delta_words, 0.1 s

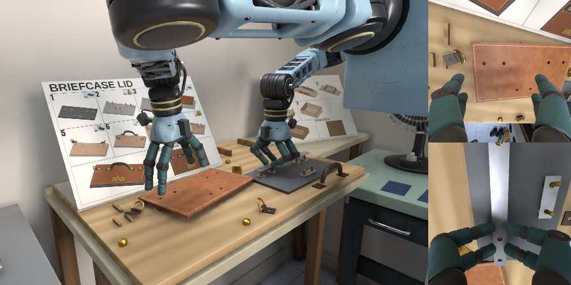R 161 274 763, 0 100 0, 67 0 -75, 11, tips 19 -13 109, 19 14 110, -19 14 110, -19 -13 109. L -82 221 591, 9 99 12, 59 -15 79, 112, tips 19 66 131, 19 -66 131, -19 -65 131, -19 66 131. Base. Camera 314, 0 26 97, 100 1 0

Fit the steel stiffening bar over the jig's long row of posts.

R down 4 close 11t500514487i500479481m500479481r500520481 L right 0t500500500i500500500m500500500r500500500 B500500500
